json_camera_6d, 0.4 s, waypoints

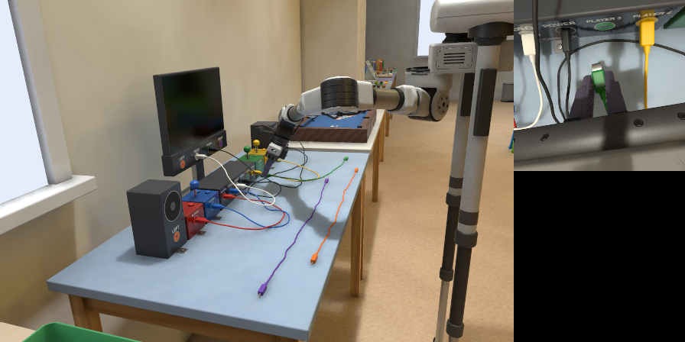R 32 4 1470, -37 86 35, 20 -29 94, 16. Base. Camera 500, -6 -96 -29
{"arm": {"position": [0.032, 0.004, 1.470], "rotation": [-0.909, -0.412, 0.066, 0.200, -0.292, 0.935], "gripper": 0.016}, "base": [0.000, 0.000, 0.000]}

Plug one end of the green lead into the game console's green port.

{"arm": {"position": [0.012, 0.016, 1.484], "rotation": [-0.873, -0.453, 0.180, 0.337, -0.293, 0.895], "gripper": 0.000}, "base": [0.000, 0.000, 0.000]}
